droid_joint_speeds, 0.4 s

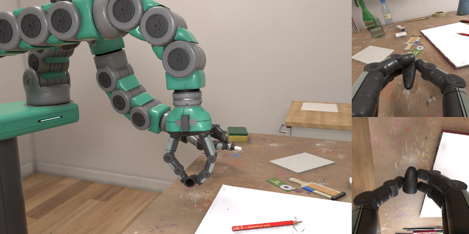R joints -13 27 -2 1 -3 30 -6, 845 -21 54, 10 -4 -99, 92 38 7, 17, tips 0 -17 145, 12 17 146, -12 17 147. L joints -4 18 -11 30 22 -23 89, 825 167 75, 97 6 -22, 1 -98 -19, 6, tips 0 15 145, 12 -1 143, -12 -16 146. Camera 1177 -580 319, -54 81 -21, 83 55 -1

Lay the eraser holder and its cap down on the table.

[-0.01, 0.01, 0.00, -0.01, 0.00, 0.01, 0.01, 0.98, 0.000, 0.000, 0.000, 0.000, 0.000, 0.000, 0.000, 0.000, 0.000, 0.00, 0.02, 0.00, 0.00, 0.00, -0.01, -0.01, 1.00, 0.000, 0.000, 0.000, 0.000, 0.000, 0.000, 0.000, 0.000, 0.000]
